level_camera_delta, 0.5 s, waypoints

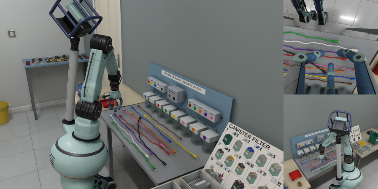R -191 746 1603, -1 100 -1, -13 1 99, 40, tips 0 -28 146, 24 14 147, -24 14 147. Base. Camera 871, 0 37 93, 100 0 0

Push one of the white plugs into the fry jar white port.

R464537564500431500499t500499499i500500500m500500500 B500500500
